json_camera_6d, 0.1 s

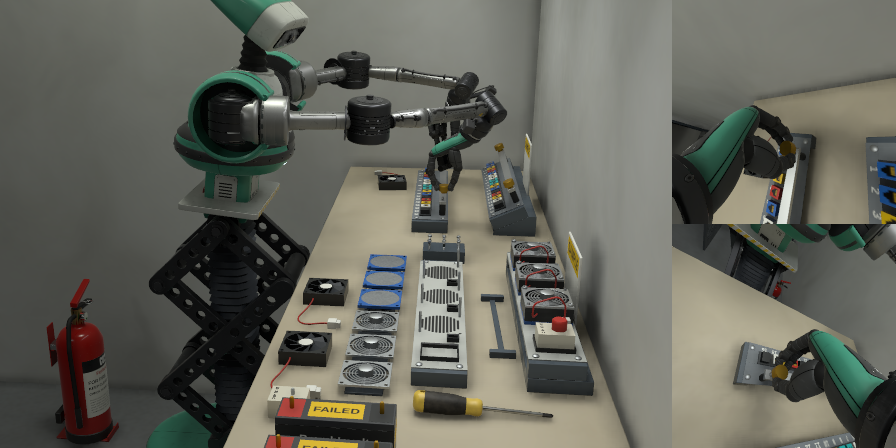R 264 -96 2036, 1 95 31, -89 -14 44, 16, tips 15 29 124, 24 61 126, 6 61 125, -10 42 56, -22 42 51. L 321 -222 2416, 1 95 31, 48 27 -83, 17, tips 15 -29 124, 24 -60 125, 7 -62 125, -10 -43 56, -22 -42 51. Base. Camera 1509, -1 -95 -31
{"right": {"position": [0.264, -0.096, 2.036], "rotation": [-0.462, 0.282, -0.841, -0.887, -0.138, 0.441], "gripper": 0.016, "thumb": [0.015, 0.029, 0.124], "index": [0.024, 0.061, 0.126], "middle": [0.006, 0.061, 0.125], "ring": [-0.010, 0.042, 0.056], "little": [-0.022, 0.042, 0.051]}, "left": {"position": [0.321, -0.222, 2.416], "rotation": [0.875, -0.156, 0.457, 0.483, 0.267, -0.834], "gripper": 0.017, "thumb": [0.015, -0.029, 0.124], "index": [0.024, -0.060, 0.125], "middle": [0.007, -0.062, 0.125], "ring": [-0.010, -0.043, 0.056], "little": [-0.022, -0.042, 0.051]}, "base": [0.000, 0.000, 0.000]}

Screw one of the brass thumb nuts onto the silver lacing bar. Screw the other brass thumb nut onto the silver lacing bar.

{"right": {"position": [0.264, -0.096, 2.035], "rotation": [-0.462, 0.282, -0.841, -0.887, -0.138, 0.441], "gripper": 0.002, "thumb": [0.017, 0.051, 0.117], "index": [0.021, 0.048, 0.121], "middle": [0.006, 0.053, 0.122], "ring": [-0.011, 0.042, 0.056], "little": [-0.021, 0.041, 0.051]}, "left": {"position": [0.312, -0.220, 2.414], "rotation": [0.863, -0.163, 0.479, 0.506, 0.263, -0.822], "gripper": 0.002, "thumb": [0.018, -0.049, 0.118], "index": [0.022, -0.051, 0.122], "middle": [0.006, -0.053, 0.121], "ring": [-0.010, -0.042, 0.056], "little": [-0.021, -0.041, 0.051]}, "base": [0.000, 0.000, 0.000]}
